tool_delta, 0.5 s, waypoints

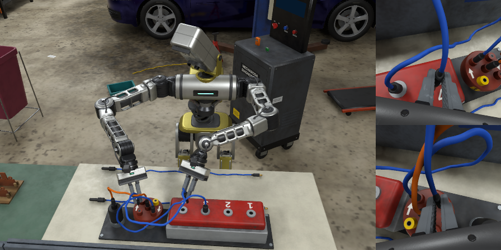R -215 1003 894, 23 78 -59, -93 -1 -36, 10. L -24 982 903, -35 74 -57, -85 0 53, 13. Base. Camera 1185, -1 58 81, 100 2 0

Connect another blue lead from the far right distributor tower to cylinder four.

R488500514501533500490 L503505518499527500487 B500500500
